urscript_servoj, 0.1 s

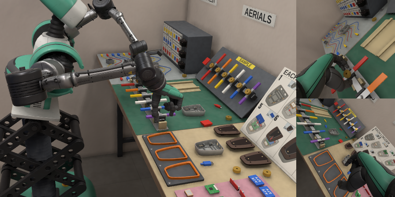R joints 78 116 -54 105 124 -68 -34, 398 -502 172, 0 0 -100, 91 42 0, 32, tips 15 14 125, 15 79 125, 7 44 74, -10 40 66, -21 39 59. L joints 137 8 -119 101 106 -99 157, 465 50 73, 0 0 -100, -21 -98 0, 34, tips 15 -22 125, 24 -71 125, 6 -71 125, -10 -40 66, -21 -40 59. Torso joints 158. Base. Camera 64 -1384 670, 27 86 -42, 96 -28 4
servoj([1.3694, 2.0177, -0.9405, 1.8249, 2.1578, -1.1871, -0.5890]) # right
rq_move(169) # right
set_thumb([0.015, 0.014, 0.125]) # right
set_index([0.015, 0.079, 0.125]) # right
set_middle([0.007, 0.044, 0.074]) # right
set_ring([-0.010, 0.040, 0.066]) # right
set_little([-0.021, 0.039, 0.059]) # right
servoj([2.3933, 0.1472, -2.0765, 1.7541, 1.8531, -1.7236, 2.7322]) # left
rq_move(165) # left
set_thumb([0.015, -0.022, 0.125]) # left
set_index([0.024, -0.071, 0.125]) # left
set_middle([0.006, -0.071, 0.125]) # left
set_ring([-0.010, -0.040, 0.066]) # left
set_little([-0.021, -0.040, 0.059]) # left
set_torso([0.158])
set_base([0.000, 0.000, 0.0000])

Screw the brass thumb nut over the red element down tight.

rq_move(170) # right
set_thumb([0.016, 0.015, 0.124]) # right
set_index([0.015, 0.079, 0.126]) # right
servoj([2.3874, 0.1444, -2.0770, 1.7395, 1.8672, -1.7303, 2.7403]) # left
set_thumb([0.015, -0.023, 0.124]) # left
set_index([0.024, -0.070, 0.125]) # left
set_ring([-0.010, -0.040, 0.065]) # left
set_little([-0.022, -0.040, 0.058]) # left
set_base([0.000, 0.000, 0.0001])
